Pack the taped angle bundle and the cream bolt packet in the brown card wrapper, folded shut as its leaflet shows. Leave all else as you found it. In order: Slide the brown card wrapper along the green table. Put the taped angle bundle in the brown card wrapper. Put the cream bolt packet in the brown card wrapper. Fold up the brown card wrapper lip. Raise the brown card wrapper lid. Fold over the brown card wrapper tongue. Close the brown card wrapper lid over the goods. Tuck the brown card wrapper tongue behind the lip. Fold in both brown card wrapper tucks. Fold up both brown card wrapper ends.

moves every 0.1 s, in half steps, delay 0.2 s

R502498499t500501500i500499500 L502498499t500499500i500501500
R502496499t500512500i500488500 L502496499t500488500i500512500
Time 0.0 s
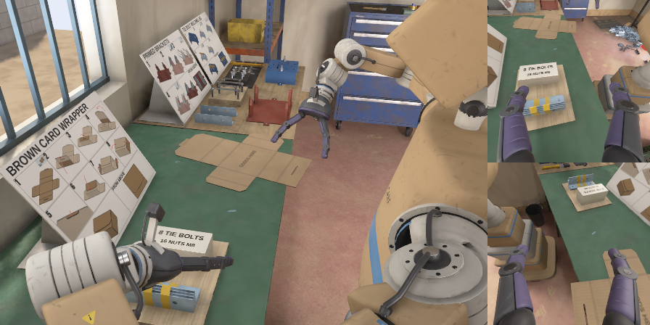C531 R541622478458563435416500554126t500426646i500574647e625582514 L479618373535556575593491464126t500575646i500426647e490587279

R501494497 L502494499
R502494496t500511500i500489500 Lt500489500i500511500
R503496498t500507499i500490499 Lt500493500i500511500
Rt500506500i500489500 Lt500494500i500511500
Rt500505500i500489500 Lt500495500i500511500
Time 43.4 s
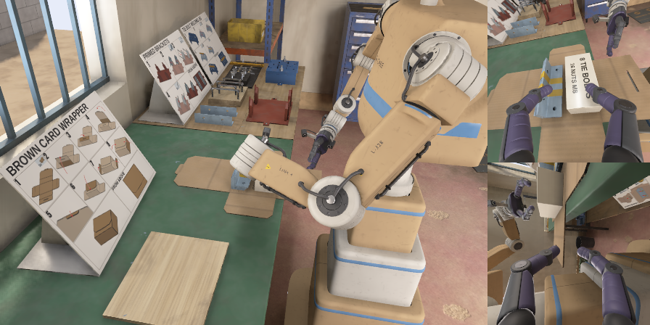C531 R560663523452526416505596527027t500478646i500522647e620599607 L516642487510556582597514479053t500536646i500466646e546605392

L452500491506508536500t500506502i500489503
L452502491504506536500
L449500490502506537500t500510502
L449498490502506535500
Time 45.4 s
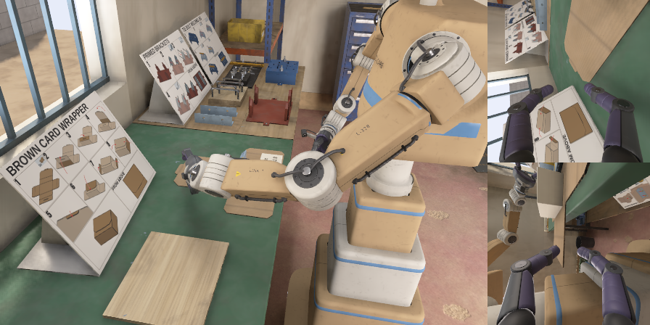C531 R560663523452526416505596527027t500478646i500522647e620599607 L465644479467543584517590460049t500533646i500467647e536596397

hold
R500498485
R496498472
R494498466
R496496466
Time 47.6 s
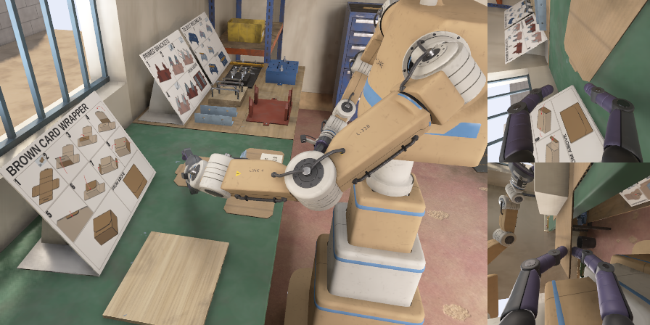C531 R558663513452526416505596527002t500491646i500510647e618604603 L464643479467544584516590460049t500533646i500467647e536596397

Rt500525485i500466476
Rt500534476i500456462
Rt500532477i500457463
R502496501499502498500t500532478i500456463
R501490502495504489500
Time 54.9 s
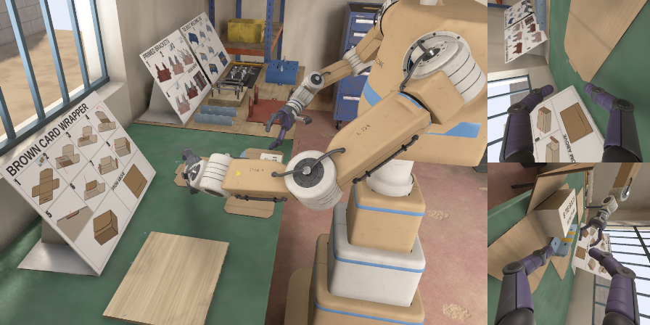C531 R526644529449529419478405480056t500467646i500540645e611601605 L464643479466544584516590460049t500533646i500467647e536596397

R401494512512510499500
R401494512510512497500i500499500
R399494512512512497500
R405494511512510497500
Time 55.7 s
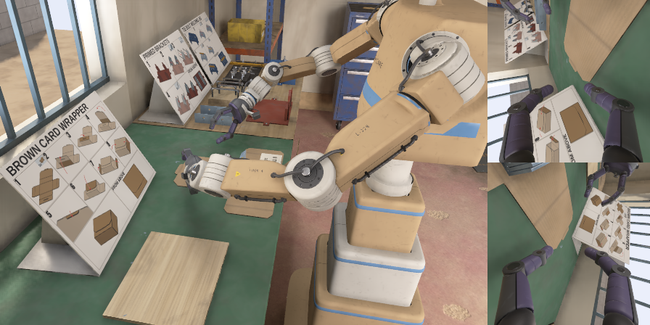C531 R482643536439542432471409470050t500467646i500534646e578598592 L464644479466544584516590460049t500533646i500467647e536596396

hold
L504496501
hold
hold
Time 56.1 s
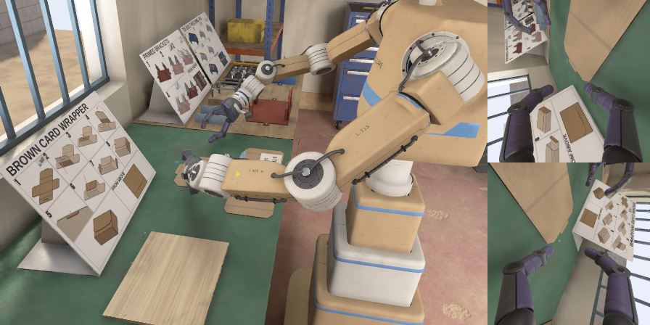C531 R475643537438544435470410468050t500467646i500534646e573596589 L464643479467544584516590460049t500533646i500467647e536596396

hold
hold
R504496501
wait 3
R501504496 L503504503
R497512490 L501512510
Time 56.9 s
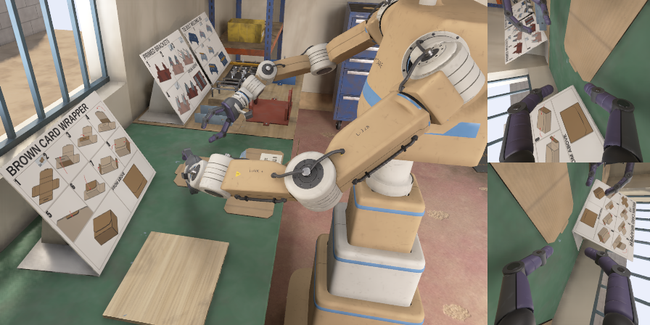C531 R475643537437544435470410468050t500467646i500534646e573596589 L464643479467544584516590460049t500533646i500467647e536596396

R496518487 L500518515500498500500
R496522485 L500524515
R496524485 L500526515
R496524487 L500522515
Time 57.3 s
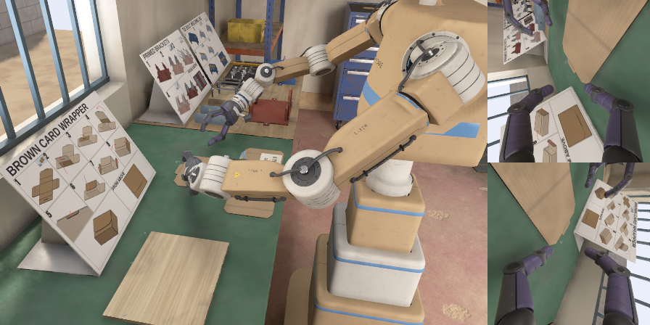C531 R474646535438544435470410468050t500467646i500534646e571596586 L464646481466543584516590460049t500533646i500467647e536596399

R499520490 L503518510
R500514494 L504516505
R503512497 L505512503
R503510497 L504510501
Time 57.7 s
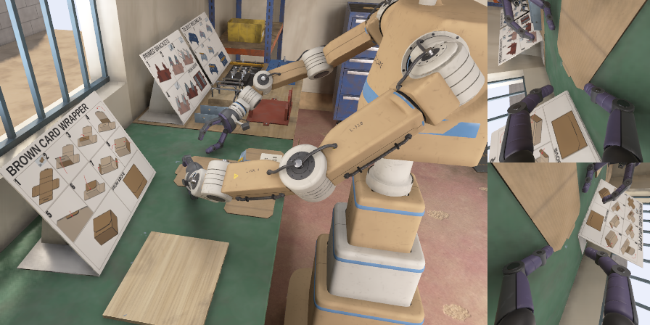C531 R473652532438543435470410468050t500467646i500534646e569597581 L464652484466543583516590460049t500533646i500467647e535597405

L504506501
R504502499 Lt500502500
hold
Lt500503500
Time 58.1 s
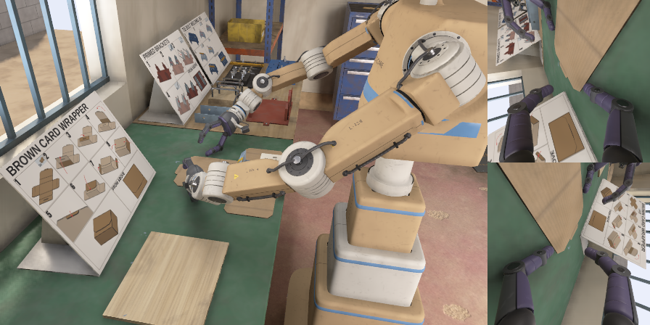C531 R473654532437544435470410468049t500468646i500534646e567597579 L464654485466544583516590459048t500532646i500467647e534597408

Rt500498500 Lt500504500
R502502493 L506502505
R501500489 L507502509t500505500
R502500487498498501500t500497501 L508502512
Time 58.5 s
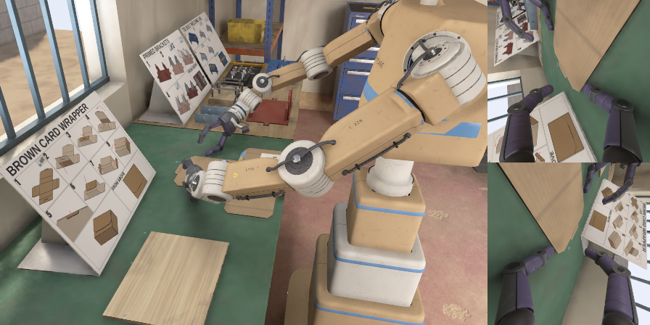C531 R473654532438544436470410468049t500468646i500534646e567597579 L463654485466545583517589459047t500531646i500467647e534596408

R502500487 L508502514t500505500
R502500487 L509502516t500505501
R504498484t500496501 L511502516t500505501
R503498482 L511502516t500505501
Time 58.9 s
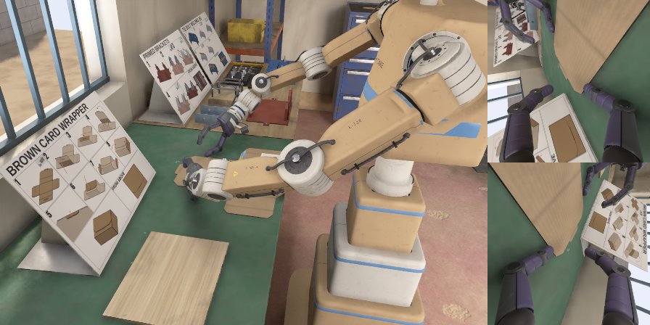C531 R472654530438545435470410467049t500468646i500534646e566596578 L463654486466545582517589458048t500532645i500467647e534596409

hold
Lt500505502
Lt500505502
hold
R504498484 L511498516t500506502
R504494484 L511494516
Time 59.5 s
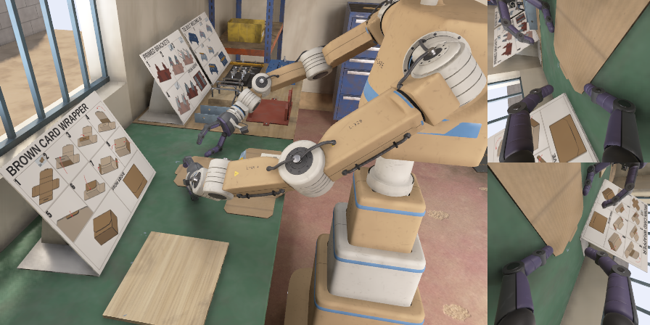C531 R472654530438545436470411466050t500466646i500534646e566596578 L464654486465545582516589458049t500533645i500467647e534597409

R504490484 L510492514
R504490486t500499501 L510492514
R507488488t500501501 L512490513
R507486488 L512488513t500501501
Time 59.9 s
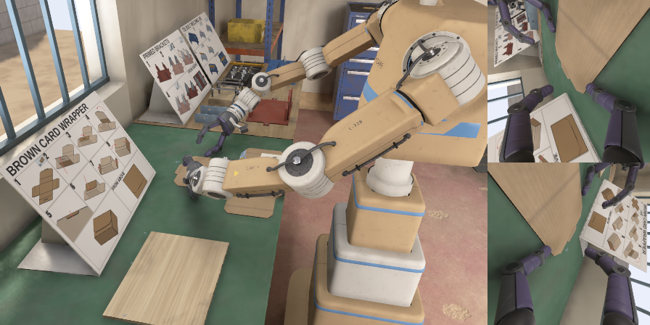C531 R472653530438545436470411466054t500463646i500534646e567596578 L463653487465545582516589458053t500537646i500467647e535597408

R507484488t500505500 L513486511t500498501
R509480487t500507499 L513482511t500496500
R509478487t500509499 L513482509t500493500
R509478487t500510499 L513482509t500492499
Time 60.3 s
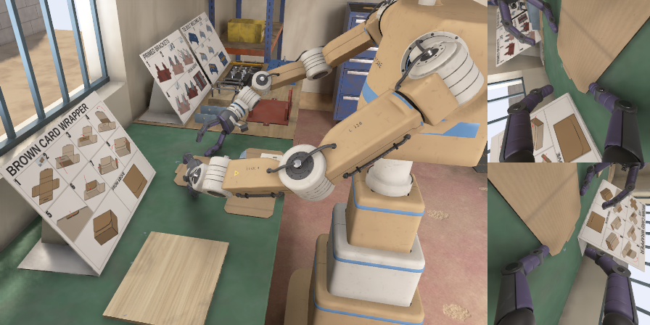C531 R472651530438545436470411466057t500460647i500534646e568597580 L464651487465545582516589458057t500541647i500467647e535597406

R509476487t500510499 L515480508t500492499
R511474487t500511498 L515476510t500492499
R513472486 L515474510t500492499
R512472484t500510498 L517472510t500492499
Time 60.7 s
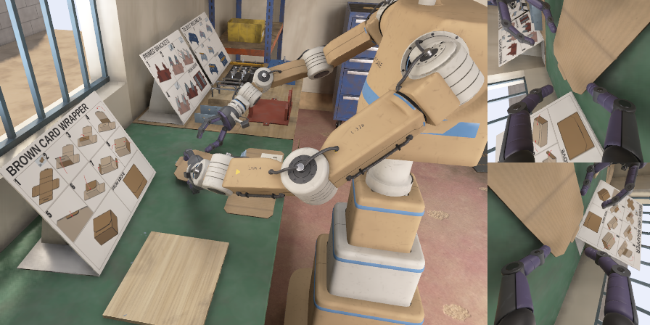C531 R473648530438545436470411466054t500463647i500534646e569597582 L464648487465545582516589458053t500537647i500467647e536598403

R514470483t500510499 L520472511
R518466482 L522468510t500493499
R520464482 L526466509t500493499
R522464481e508498514 L527466509
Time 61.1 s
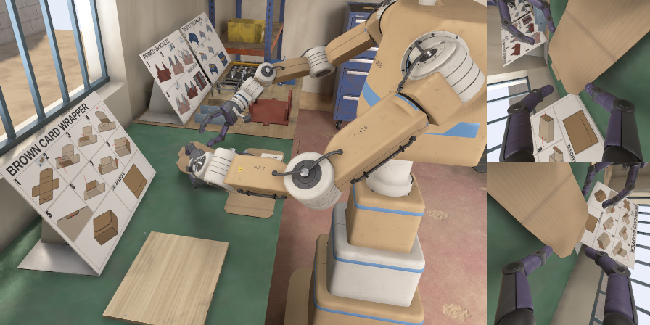C531 R475643530438545436470411466051t500466646i500534646e572597586 L466643486465545582516589458051t500535646i500467647e537598400

R526464480e508498514 L532466510
R529464479 L534466509t500494500
R531464479 L538466508t500494500
R534466480 L540468507
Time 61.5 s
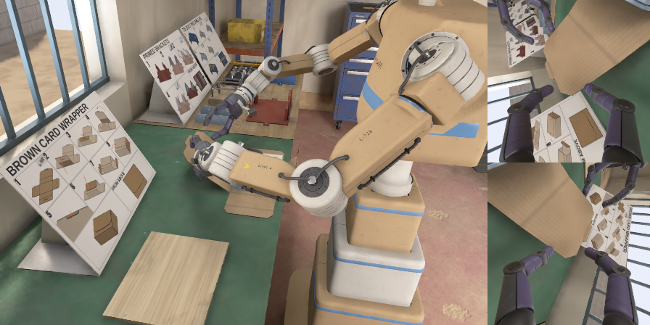C531 R479636529437545437470411466049t500467646i500534646e575597591 L470636485465545582516589458049t500533646i500467647e539598394

R532474501t500496500 L530472489t500502500
R528480511t500493501 L524480481t500505500
R521488521 L511488474e505490474
R513494530 L501494468t500503500
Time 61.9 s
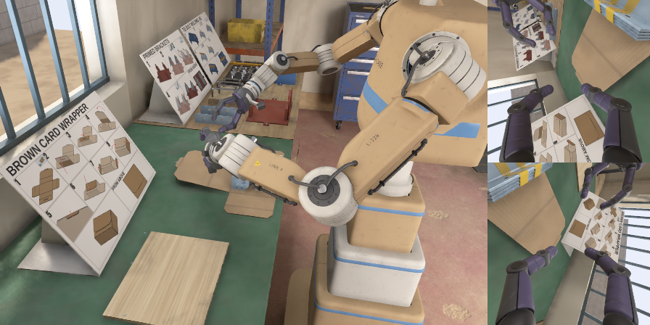C531 R485630527438544435470410468045t500472645i500534646e580597594 L477630485466544583517590459045t500529646i500467647e542599389

R506496519 L498496480
hold
L501496498
hold
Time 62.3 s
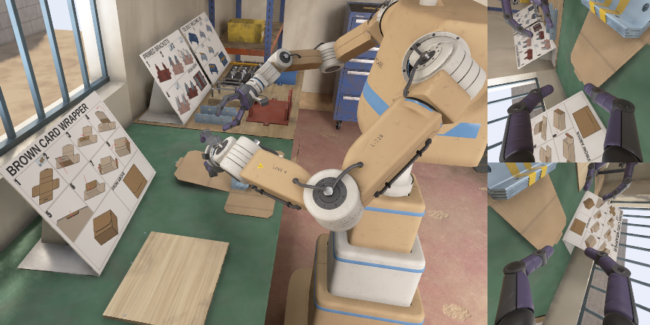C531 R487629531438544435470410468050t500467646i500534646e583596598 L478630480466544583517590460049t500533646i500467647e543597384

hold
hold
R492512500 L493512504
R482530501 L481530507
R471544502 L473544508
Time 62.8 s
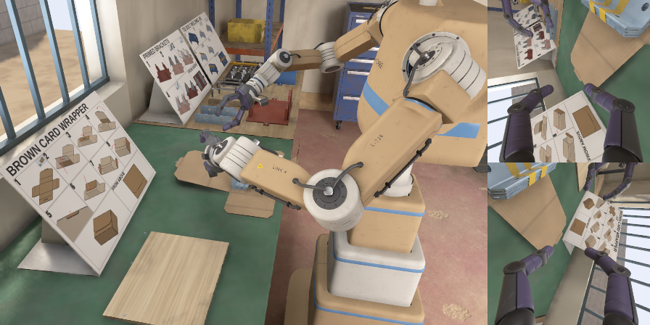C531 R487629531438544435470410468050t500467646i500534646e583596598 L478630480466544583517590460049t500533646i500467647e543597384

R465550502500502500500 L467552509
R463556502 L463556510
R464556504 L465556510500500500500
R470552503 L472552510
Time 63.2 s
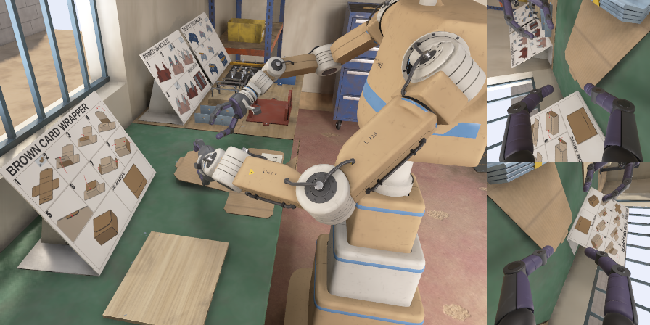C531 R481639532438543435470410469050t500467646i500534646e578598592 L471639482466543584517590460049t500533646i500467647e540598391

R477546500 L477546509
R489536499 L489536505
R498524499 L499524502
L502510501
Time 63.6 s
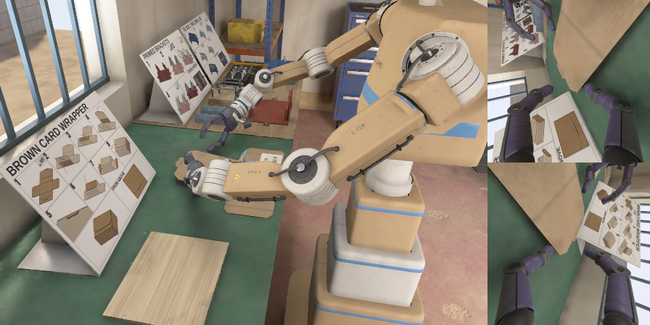C531 R474650532438543435470410469050t500467646i500534646e569597582 L465650484467543584516590461049t500533646i500467647e535597404

R504502499t500499500
L504504499t500502501
Rt500498500 Lt500503501
hold
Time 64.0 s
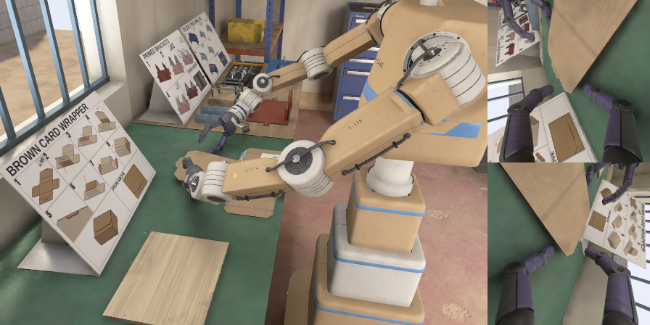C531 R473654532438544435470410468049t500468646i500534646e567597579 L464654485466544583516590459048t500532646i500467647e534596408

R502500493t500497500 L506502505
R501500489 L507502510t500504500
R502500485t500496500 L508502512t500505500
R502500485 L508502512
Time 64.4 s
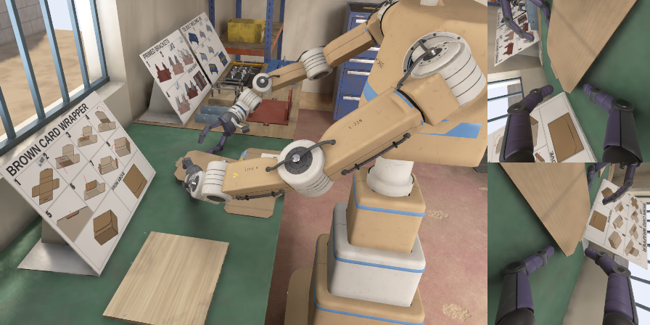C531 R473654532438544436469410468049t500468646i500534646e567597579 L463654485466544583517590459047t500531646i500467647e534596408

R502500485 L510504514
R502502487 L510504512t500505501
R504502491t500496501 L509504508
L508504506t500506501
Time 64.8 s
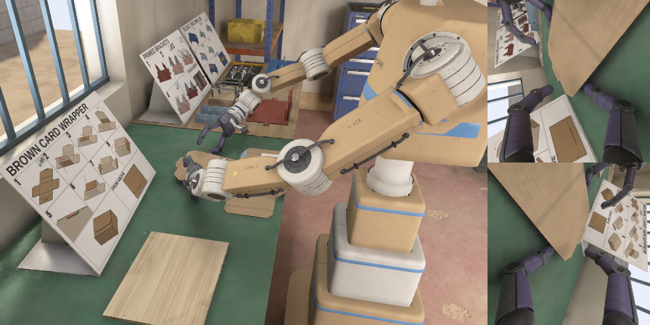C531 R472654529438544435470410468049t500467645i500534646e566597577 L464654487466544583516590459048t500532646i500467647e534597410

hold
Rt500495501
R505500496 Lt500507501
R505498496 L507502502
R505496496 L507498502
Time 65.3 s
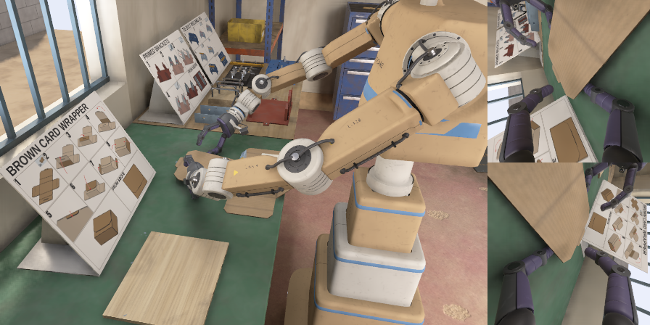C531 R472654529438544436470410468049t500468646i500534646e566597577 L464654488466544583516590459048t500532646i500467647e534597410

R505494496t500495501 L509496502
R506492498t500495501 L509494502t500507501
R506490500 L508492500
R506490500 L506492500
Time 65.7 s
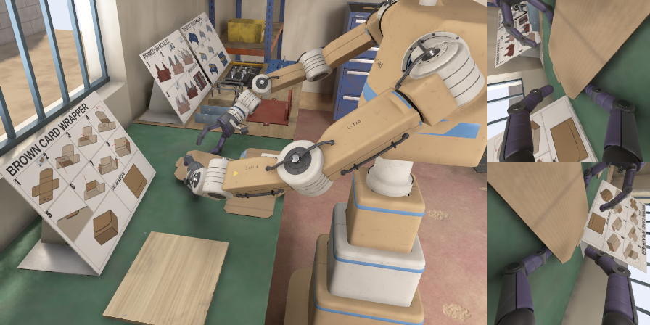C531 R472654528438544435470410468051t500466646i500534646e567597577 L464654488466544583516590459050t500534646i500467647e534597409

R504488499 L506490498
R504488499t500502499 L506490498t500502500
R504488499t500504499 L506488498
R506488498 L506486500t500496499
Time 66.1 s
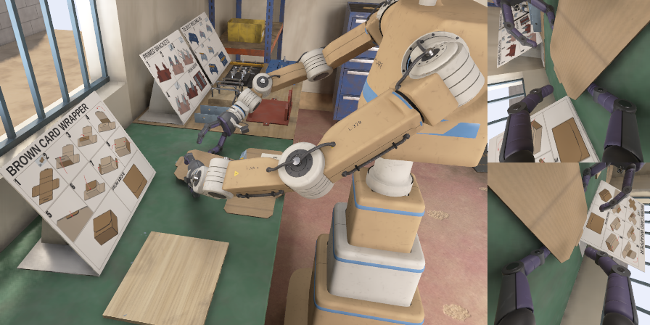C531 R472652528438544435470410468055t500462647i500534646e568598579 L464653488466544583517590460055t500538647i500467647e535597408

R506486498 L506486498t500495499
R504486501t500502500 L504486499
R504486499 L504486499
R506486498t500502500 L504486499
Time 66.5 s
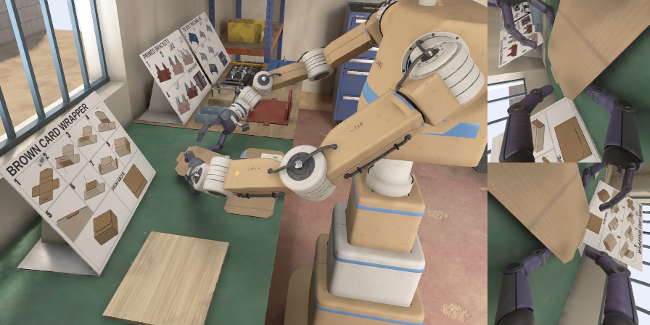C531 R473650528438544435470410468051t500465646i500534646e569598580 L465650488466543584517590460051t500535646i500467647e535598406

R508484498 L506484500
R508480498 L508480500
R508478498 L510480497
R508480498 L510480497
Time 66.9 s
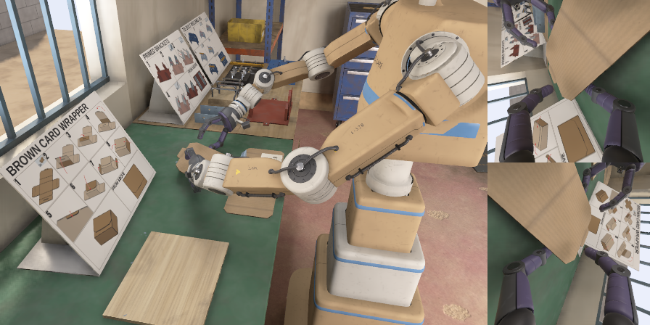C531 R473648528438544435470410468051t500466646i500534646e570598582 L465648488466543584517590460050t500534646i500467647e536598404

R508480498 L508482500
R508478500 L508480500
R512478499 L512478497
R513476496t500502499 L513476496
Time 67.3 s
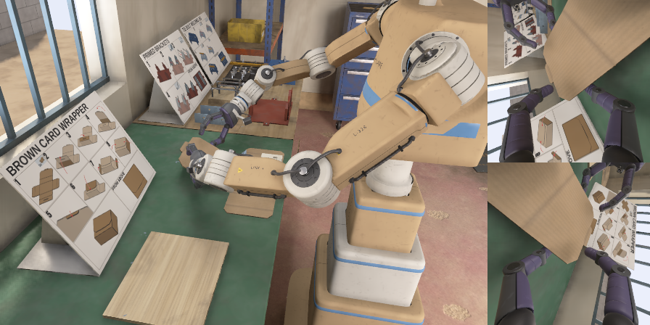C531 R474645528438544435470410468051t500466646i500534646e571598584 L466645488466543584517590460050t500534646i500467647e536598402

R515474496 L516474498
R516474498t500503499 L516474498
R518474497 L518476497
R518474497 L518474497
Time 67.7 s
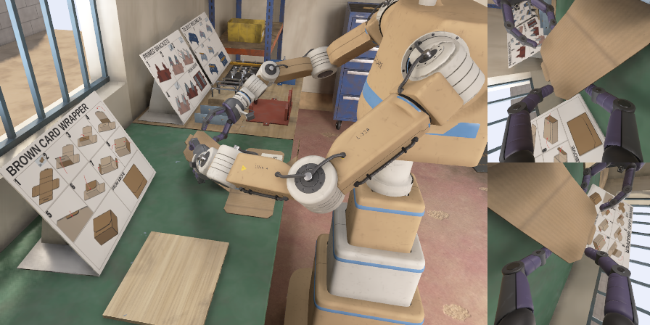C531 R477640527438544435470410468051t500465646i500534646e574598587 L469640487466543583517590460050t500534646i500467647e538598398

R521474494t500503500 L520474496
R524474495 L524474495
R526474495t500504500 L526476495
R526476495e509492516 L526478495
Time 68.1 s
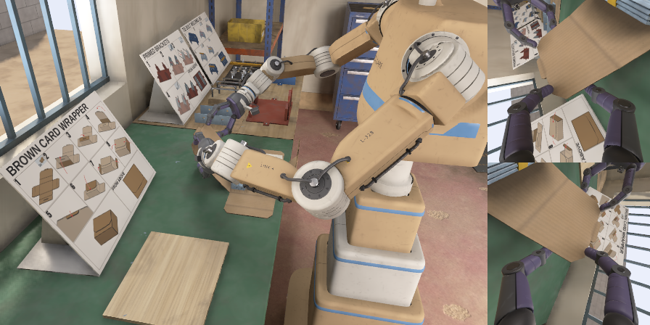C531 R481635527438544435470410468051t500466646i500534646e577598590 L473635487466543583517590460050t500534646i500467647e539599394

R525478501 L524480491
R525480507 L520482484
R520490519 L509488473
R513494530 L501496466i500502500
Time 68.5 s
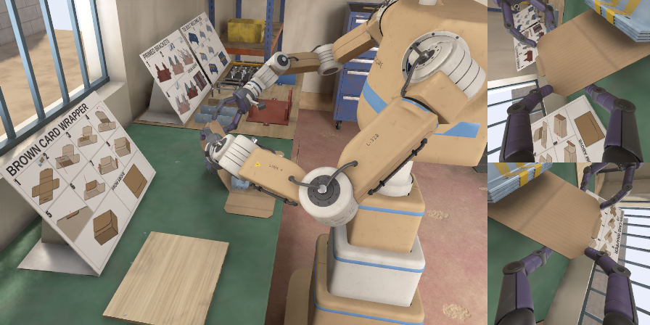C531 R486630527437544435470410468051t500466646i500534646e580597594 L478630485466543584516590460052t500535646i500466647e542599389

R506498521t500501500 L498498478i500501500
Rt500498500
Rt500497500
hold
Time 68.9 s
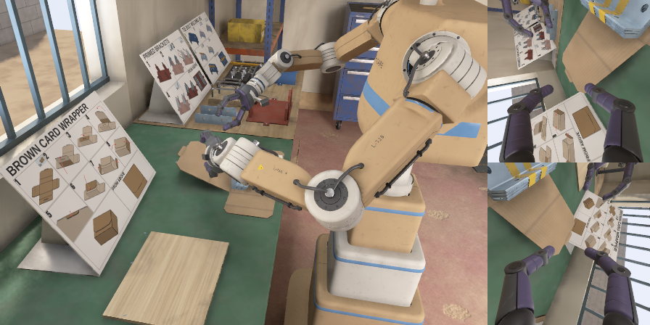C531 R488629531438544435470410468047t500469646i500534646e583596598 L478630480466543584517590460050t500534646i500467647e543598385

R502496499
hold
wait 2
R506492505 L498506499503494489500
R509484510t500506500i500494500 L493516498508488477500
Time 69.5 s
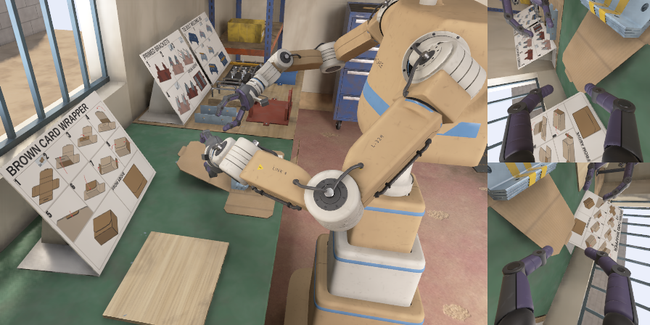C531 R488630531438544435470410468050t500467646i500534646e583596598 L478630480466543584517590460050t500534646i500467647e543598385

R512476513t500512500i500488500 L493520498510484470500
R513472515 L493522496510484468500
R515470516497502497500t500508498i500487497 L491522496510482468500
R517474514494502493500t500502500i500497500 L491520496510482470500
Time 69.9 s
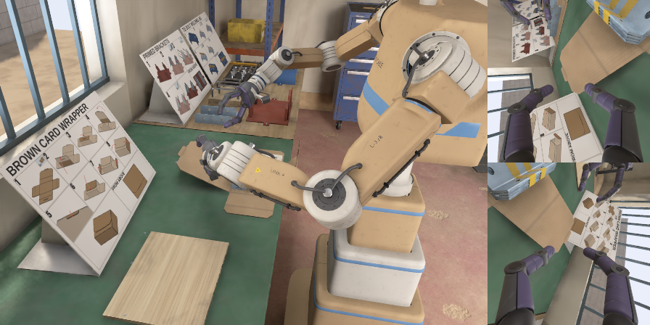C531 R489627533438544435470410468041t500472646i500529646e584595600 L476633480467544583533588466050t500534646i500467647e543599387

R515482508491502490500t500510497i500487496 L491522496510482470500
R513488502488504489500t500519493i500474489 L491522496510482468500
R512492499488506487500t500503499i500494499 L490522495511482468500
R512492497487506485500t500492503i500510504 L493522496510482470500
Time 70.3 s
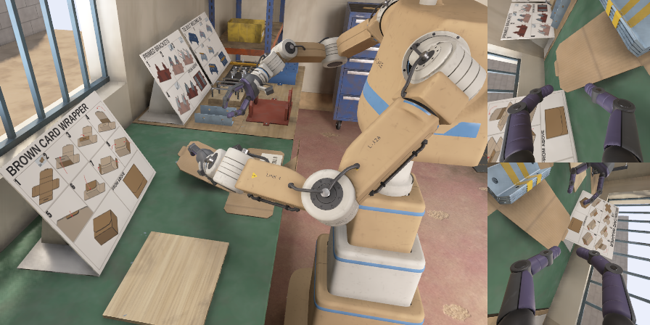C531 R492622536438544435465410473022t500480645i500519645e586593603 L474639479467546582557579478050t500534646i500467647e543601391

R512492497485506485500 L491522496510482470500
R512494497486506487500 L491520496510482470500
R512494499487506485500 L491522496510482468500
R512494499487504485500 L493522496510482470500
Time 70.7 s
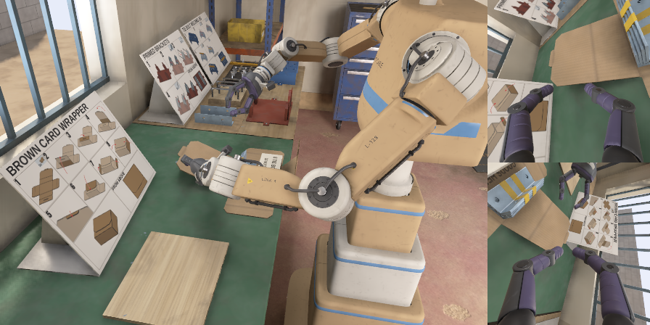C531 R494621536440544433454412484019t500481645i500516645e588593603 L471644478467548582576564493050t500534646i500467647e542602395

R512494497487504485500 L493522496510480470500
R512494497487506485500 L491520496508480471500
R512492497487506485500 L490520495508480469500
R510492499490506486500 L493520498510482470500
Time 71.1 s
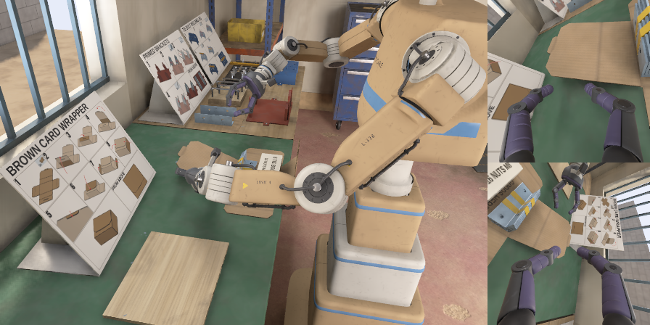C531 R496620535442543431444417494025t500479646i500521647e588594604 L469650478467549581589544509050t500534646i500467647e541602400

R510494497490506486500 L494522502510482470500
R512494497487506485500 L493520506507482473500
R512494497487504485500 L499512519504490484500
R512494499487504485500 L506502527
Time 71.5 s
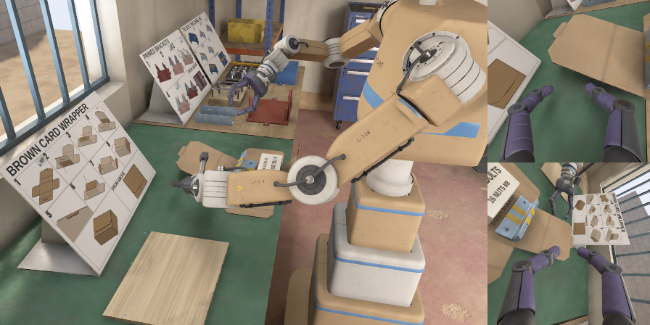C531 R498619535444544430435424505025t500479646i500521647e589594604 L466655477468551580595521525050t500534646i500467647e538600405

R512494499489506484500 L512494528498506507500
R512494497489506484500 L514486521496514514500
R512492497489506484500 L515478516495520520500
R512492497489506484500 L515476510495524524500t500502501
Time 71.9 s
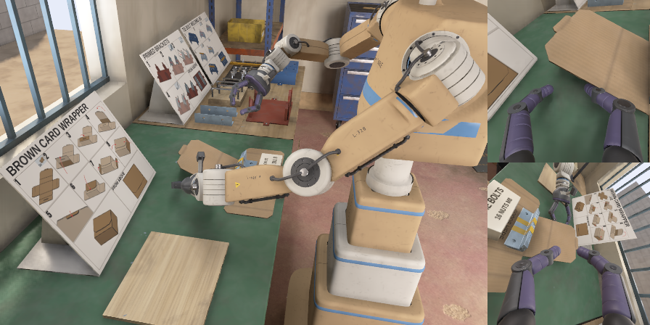C531 R500619535446543428427433514025t500479646i500521647e590594604 L466657482469552579595515527049t500533646i500467647e537600410

R512494499487504485500 L517474510495528526500t500504501
R512494499487504485500 L519476507495528526500
R510494499489506484500 L523478506495526526500t500505501
R510494499489506484500 L523478506496526528500
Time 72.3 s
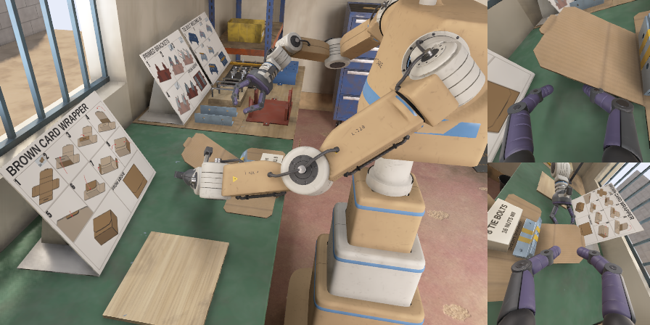C531 R503618534448543426421444523025t500479646i500521647e590595604 L469653484474550583594532510047t500531646i500467647e535598409

R512494497489506484500 L524480505496526528500
R512494497489506484500 L522480504498526528500t500504500
R512492497489504484500 L524484504497526526500
R512492499489504484500 L526484503498526528500
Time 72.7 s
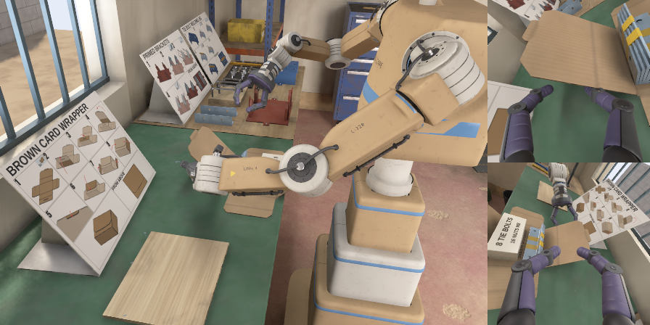C531 R504617534450543425416456531025t500479646i500521647e591595604 L472649486480548585585551490050t500533646i500467647e535597406

R512494499491506484500 L525484501499526527500t500502500
R513494496491506484500 L525486501499526527500
R512494497489506484500 L525488501499524527500
R512494499489506484500 L527486501499524527500
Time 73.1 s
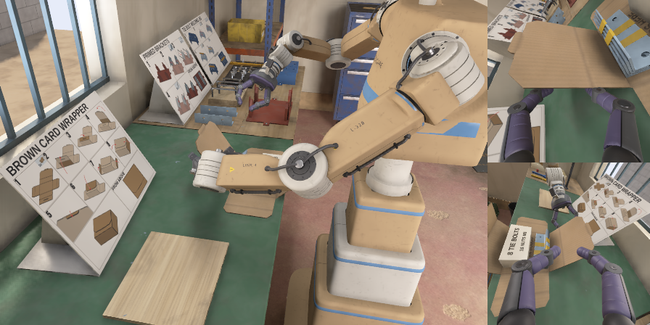C531 R507616533452543424413470538025t500479646i500521647e591595604 L477646487488546588569568474051t500535646i500467647e534595404

R512494497491504484500 L527486501499524527500t500501500
R512492497491504482500 L527486499501526527500
R512492497489506482500 L526486497502526529500
R511490495491506484500 L526488497504526528500
